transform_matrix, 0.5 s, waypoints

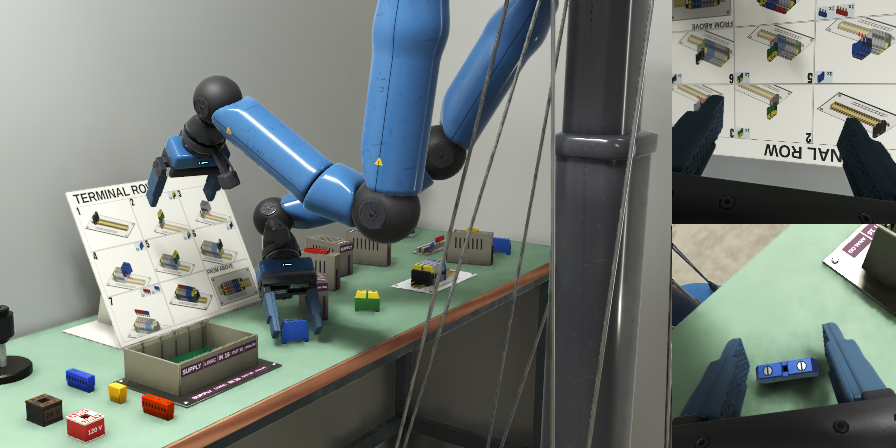R 334 150 32, -57 42 -71, 59 81 0, 62. L 532 216 247, 63 -23 -74, 34 94 0, 94. Base. Camera -564 1248 490, 59 -79 -20, -80 -60 0
right matrix: -0.574 0.587 -0.571 0.334 0.415 0.809 0.415 0.150 0.706 0.001 -0.709 0.032; gripper: 0.062
left matrix: -0.699 0.341 0.628 0.532 0.255 0.940 -0.226 0.216 -0.668 0.002 -0.744 0.247; gripper: 0.094
base: 0.000 0.000 0.000

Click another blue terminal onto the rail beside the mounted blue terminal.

right matrix: -0.575 0.588 -0.569 0.334 0.416 0.809 0.415 0.150 0.704 0.002 -0.710 0.031; gripper: 0.025
left matrix: -0.699 0.341 0.628 0.532 0.256 0.940 -0.226 0.216 -0.668 0.003 -0.744 0.248
